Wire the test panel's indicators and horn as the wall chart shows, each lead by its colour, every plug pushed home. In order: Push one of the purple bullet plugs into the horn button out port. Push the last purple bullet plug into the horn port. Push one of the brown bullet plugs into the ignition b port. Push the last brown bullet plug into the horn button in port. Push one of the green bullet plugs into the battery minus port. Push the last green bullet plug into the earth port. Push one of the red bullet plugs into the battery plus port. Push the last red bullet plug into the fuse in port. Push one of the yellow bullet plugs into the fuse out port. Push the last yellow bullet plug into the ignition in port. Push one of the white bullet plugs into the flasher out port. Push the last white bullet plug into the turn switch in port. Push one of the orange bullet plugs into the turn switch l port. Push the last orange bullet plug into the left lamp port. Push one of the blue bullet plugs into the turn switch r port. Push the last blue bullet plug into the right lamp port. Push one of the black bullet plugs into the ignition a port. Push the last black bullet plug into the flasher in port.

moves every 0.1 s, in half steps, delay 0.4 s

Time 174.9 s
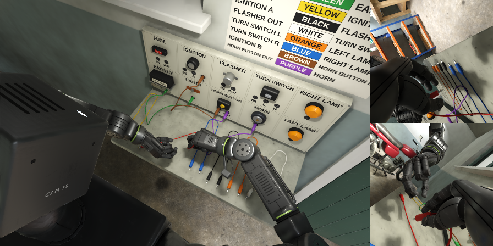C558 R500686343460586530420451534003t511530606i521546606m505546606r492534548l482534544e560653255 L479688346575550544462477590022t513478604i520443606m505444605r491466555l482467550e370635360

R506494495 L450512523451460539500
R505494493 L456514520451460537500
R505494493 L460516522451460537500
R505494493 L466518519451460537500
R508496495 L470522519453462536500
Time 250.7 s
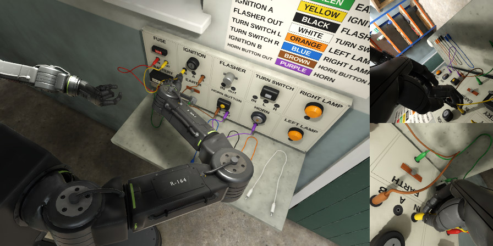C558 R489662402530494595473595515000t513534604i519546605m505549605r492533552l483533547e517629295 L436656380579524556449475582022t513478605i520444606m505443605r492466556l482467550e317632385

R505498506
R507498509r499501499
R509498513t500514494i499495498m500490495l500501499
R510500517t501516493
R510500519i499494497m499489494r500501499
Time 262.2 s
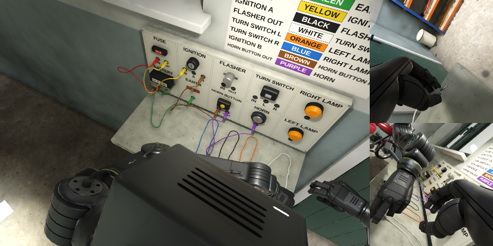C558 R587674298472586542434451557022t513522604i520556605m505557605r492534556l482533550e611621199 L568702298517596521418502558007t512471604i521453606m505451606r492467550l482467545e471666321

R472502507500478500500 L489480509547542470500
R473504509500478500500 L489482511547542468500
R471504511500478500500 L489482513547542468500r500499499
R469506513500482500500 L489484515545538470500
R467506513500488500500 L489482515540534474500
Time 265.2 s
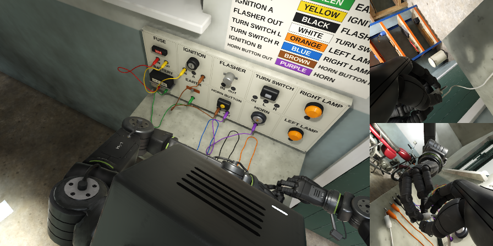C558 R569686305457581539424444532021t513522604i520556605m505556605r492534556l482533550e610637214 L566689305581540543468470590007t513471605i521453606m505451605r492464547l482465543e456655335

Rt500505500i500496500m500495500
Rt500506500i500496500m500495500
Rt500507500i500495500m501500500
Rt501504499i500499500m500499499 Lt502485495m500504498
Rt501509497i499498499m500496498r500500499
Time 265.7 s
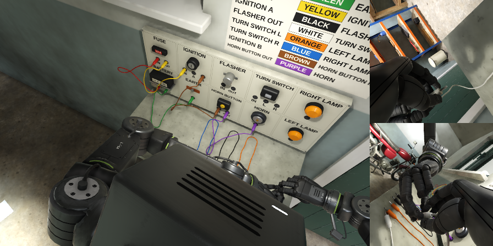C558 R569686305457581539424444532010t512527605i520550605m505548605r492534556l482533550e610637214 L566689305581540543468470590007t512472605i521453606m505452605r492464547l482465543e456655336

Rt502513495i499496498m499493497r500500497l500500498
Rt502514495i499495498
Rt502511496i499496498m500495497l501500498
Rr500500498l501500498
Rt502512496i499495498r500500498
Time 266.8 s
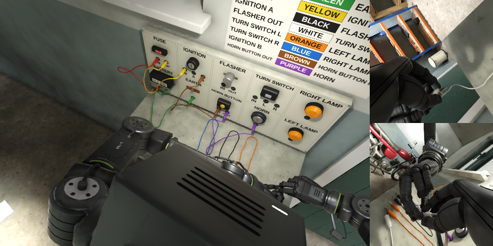C558 R570686305457581539424444532005t512529605i520547605m506546605r492534551l483533546e610637214 L566689305581540542468470590007t512472605i521453606m505452604r492464547l482465543e456655336

Rt502511497i499496499m500496499l500501499 Lt501500500i500500501m500501500
Rt502511496m500496498r499501499 Lt500501500i500499500m500499500
Rt502512496i498495498m500495497 Lt500501500i500499500m500498500
Rt502513496m499494497 Lt500501500i500498499m500497500
Rt502510497i499496498m500496498r500501499 Lt500502499i500497499m500496500
Lt500506499i500492499m500491500r500500501l500500502
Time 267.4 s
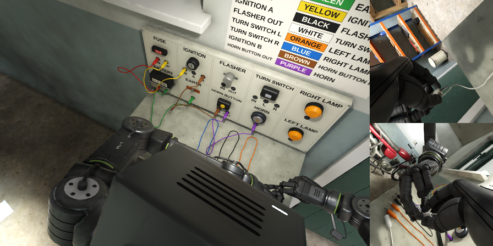C558 R570686305457581539424444532004t512530605i520547605m505546605r492535548l482534543e610637214 L566689305581540542468470590008t512472605i521453606m505451605r492464547l482465543e456655336

Lt500504499i499493500m500490501r500502505l500501503
Rt501510497 Lt501502500m500493501r500501504l500502505
Lm500500501
Lm500503500r500500502l500500502
Lm500503500l500500501
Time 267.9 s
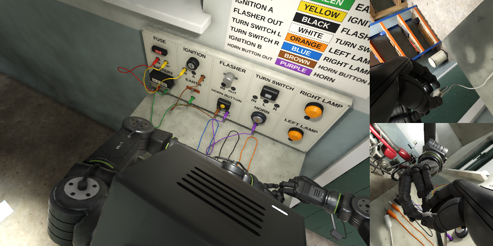C558 R569686305457581539424444532004t513530605i520547605m505546605r491536547l482535543e610637214 L566689305581540542468470590015t512476605i521449605m505447604r492464547l482465543e456655335

L494498497r500500502l501500501
L485494493r500500502
L479490490l500500501
L473486486l500500501
R496498498 L463490493500500500500r500500501l500500501
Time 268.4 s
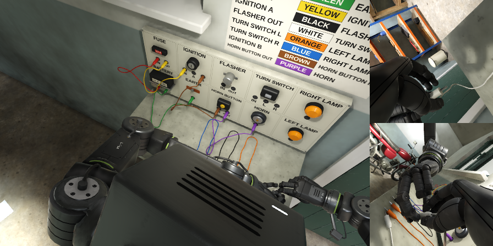C558 R569686305457581539424444532004t513530605i520547605m506546605r491536547l482535543e610637214 L566689305581540542468470590022t513478604i520444605m505443605r492466553l482467548e456655335

R492496501 L453498510496500504500
R490494503498502498500 L440508528488496519500
R488492505498506498500 L433512538475494538500
R488492505496508496500 L434514542467490553500
R490494503496508496500 L440516542459488562500
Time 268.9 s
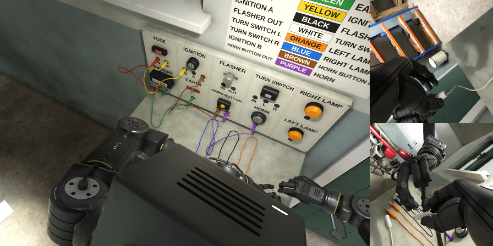C558 R569686305457581539424444532004t513530605i520547605m506546605r491536547l482535543e610637214 L561688303581540543468470590022t513478605i520444605m505443605r492466555l482467550e453655336

R490494503496508496500 L449518537458488566500
R490494503496510496500 L457516532456488568500
R490494503494510497500 L465516529456488568500
R490494501494510497500 L468518525456488568500
R490494501494508499500 L474520522458490564500
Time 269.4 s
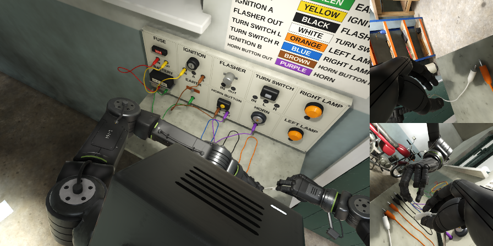C558 R568685306460583539424446537004t513530605i520547605m506546605r491536547l482535543e610636213 L548692311562570535470479593022t513478605i520444605m505444605r492466555l482467550e448642343

R490494503496508498500t499510497m499496498 L478522518459490560500
R492494503498506498500 L483526514468492547500
R492494503498504498500 L485532509479494530500
R492496501498502498500 L488528505489498515500
L492518503
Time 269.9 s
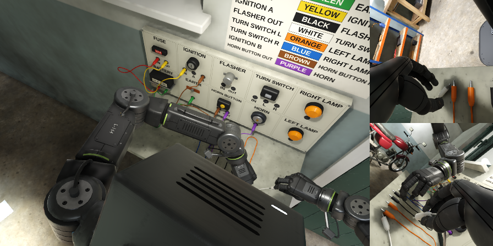C558 R566684306464585538426449544004t513530605i520547605m506546605r491536547l482535543e611634213 L540697316523596515469492595022t513478605i520444605m505444605r492466555l482467550e455634346

L496508500500500502500
hold
hold
hold
B500499500
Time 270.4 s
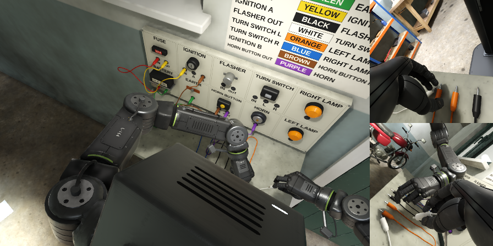C558 R565684307466586537427451547004t512530605i520547605m505546605r491536547l482535543e611633213 L537703317500600500466501594022t513478605i520444605m505444605r492466555l482467550e461638344

B499491500
B499478500
L502498496 B498467500
B498466500
B498474500
hold
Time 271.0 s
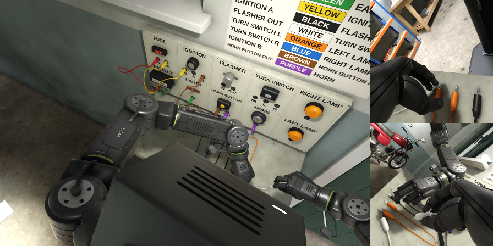C558 R566684307466587537427451547004t512530605i520547605m505546605r491536547l482535543e612633212 L537703317500600500466500594022t513478605i520444605m505444605r492466555l482467550e462638343

hold
hold
hold
hold
hold
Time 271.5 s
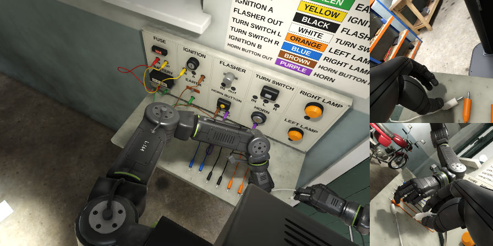C558 R580684298465586537427450547004t512530605i520547605m505546605r491536547l482535543e624634205 L551703308499600501466499594022t513478605i520444605m505444605r492466555l482467550e473638336

hold
hold
hold
hold
hold
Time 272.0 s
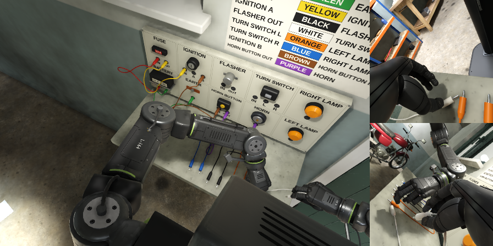C558 R578684299466586537427451547004t512530605i520547605m505546605r491536547l482535543e623633205 L549703310500600500466500594022t513478605i520444605m505444605r492466555l482467550e473638336

L498508500500502500500
Rt501510497 L496518502500506500500
L496528504500514500500
L496536504500520500500
L498540504500518500500
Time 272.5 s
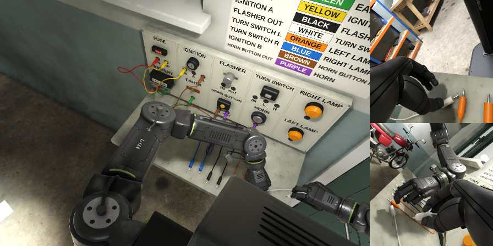C558 R577684299466586537427451547004t512530605i520547605m505546605r491536547l482535543e623633205 L549703310500600500466500594022t513478605i520444605m505444605r492466555l482467550e473638336

L498540502
L498532500
L496524500t500497500i500503500m500503500
L496514500t500495500i500505500m500505500
L498508498i500505500
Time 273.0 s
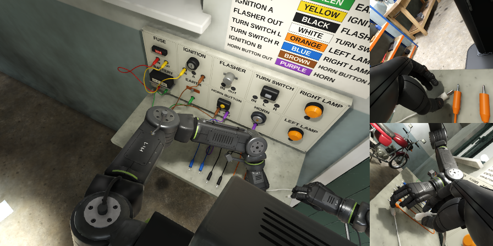C558 R577684299466586537427451547004t512530605i520547605m505546605r491536547l482535543e623633205 L549708311500600500474500597022t513478605i520444605m505444605r492466555l482467550e476641334

L498504498t500495500i500506500m500505500
Lt500495500i500506500m500505500
Lt500494500i500506500m500505500
Lt499493500i500506500m500505500
Lt500495498i500502499m500501499
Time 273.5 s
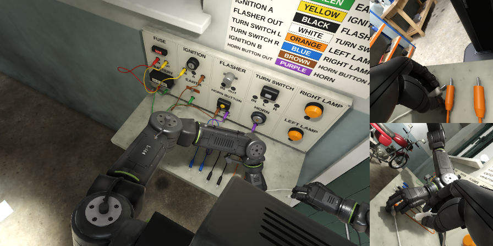C558 R577684299466586537427451547004t512530605i520547605m505546605r491536547l482535543e623633205 L549714311500600500477500597015t513475605i520447605m505447605r492466555l482467550e477644332

L498502498t500490497i499504498m500503498l500500499
L498496498t501485495i498505497m500505497r500500498l501500498
L498484498t501484494i498506497
L498462498500494500500t501484494i498507497m499506497r500500498l501500498
L498444498500486500500t501485495r500500498l500500498e484466520
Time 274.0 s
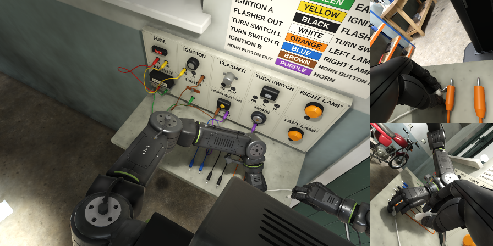C558 R577684299466586537427451547004t512530605i520547605m505546605r491536547l482535543e623634205 L549714311500600500477500597009t513474606i521454606m505452606r492466555l482467550e477644332

L496438498500470500500i499508497m499507497r500500498
L496438496500456498500r500500498l500500498
L496442496498446498500
R496498500 L492442497498446498500r500500498l500499498
R488496505 L480446506500462498500
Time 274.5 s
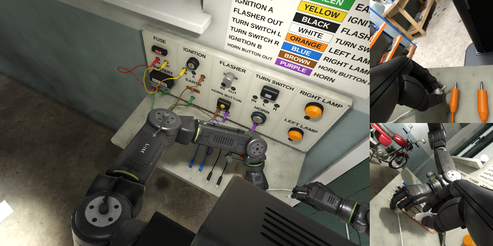C558 R578684299466586537427451547004t512530605i520547605m505546605r491536547l482535543e623634205 L549709311500600500474499597007t513472604i520453605m505452605r492466553l483467547e476641334

R479492514 L465448517505482493500
R464488525500498500500 L447444531516498482500r500499498l500499498
R451484535500496500500 L433438540527506469500e392454510
R442480541500494500500 L428438543536510459500
R438478544500492498500 L429442539542512452500
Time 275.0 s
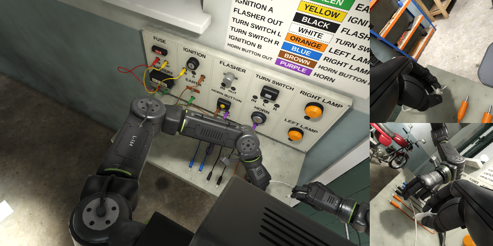C558 R577683299466586537427451547004t512530605i520547605m505546605r491536547l482535543e623634205 L548697311500600501444500583007t513472605i521453605m505452605r492466550l482466545e465634338

R440478544500490498500 L433446534544512452500t502486495r499499499
R440480544500490500500 L437446534546512452500
R442480543502490500500e492502571 L439448534546512452500
R442480543502490500500 L439450534546512450500
R442478543502490500500 L439452534546512450500
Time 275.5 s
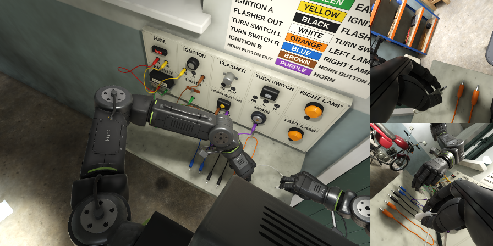C558 R569681306465586536426451545004t512530605i520547605m505546605r491536547l482535543e623636214 L537686318519597517444496583007t513472605i521453605m505452605r492465548l482465543e443626339

R442478543500490500500 L439452536546512450500
R442480541500492500500 L441452535546512452500
R446480541500492500500 L443452535544510454500
R447482537 L441452539538508458500
R453482534500496500500e483492556 L440448544533506465500
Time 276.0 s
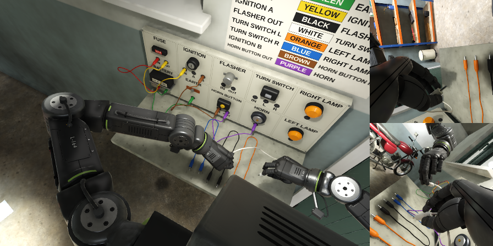C558 R555677316462586533422451539004t512530605i520547605m505546605r491536547l482535543e622637229 L524673327556570544449487585007t513472605i521453605m505452605r491464547l482465543e417622330

R462486526e486490545 L446450543524504476500
R474490518 L459458532515502485500
R485494509 L476472518507502491500
R492496503502500500500
L498494502
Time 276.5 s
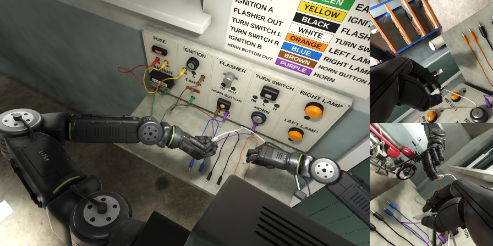C558 R545673324461587531420451535004t512530605i520547605m505546605r491536547l482535543e618636242 L513663335576536554450478584007t513472605i521453605m505452605r491464547l482465543e399618314

R500498498
hold
hold
hold
hold
